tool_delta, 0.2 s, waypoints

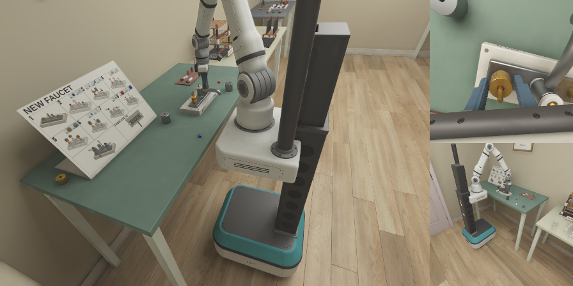R -93 521 1120, 0 100 1, -6 1 -100, 41. Base. Camera 1457, -5 64 76, 100 8 0

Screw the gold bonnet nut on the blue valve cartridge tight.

R500500500500500392500 B500500500
